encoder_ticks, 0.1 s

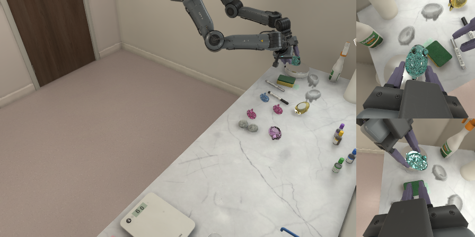R joints 36 24 -24 73 -66 -25 7, 630 -143 148, 39 56 -74, 92 -24 31, 18. L joints 33 -5 -21 63 -30 -54 -7, 664 -33 115, 48 -38 -79, -81 -53 -23, 56. Torso joints 637. Base. Camera 483 -1674 928, -24 72 -65, 95 32 0
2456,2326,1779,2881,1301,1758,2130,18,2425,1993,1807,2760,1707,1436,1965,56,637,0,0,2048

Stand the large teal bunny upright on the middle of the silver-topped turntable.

2491,2274,1760,2826,1308,1699,2210,0,2456,1986,1894,2690,1654,1435,1982,46,637,0,0,2048
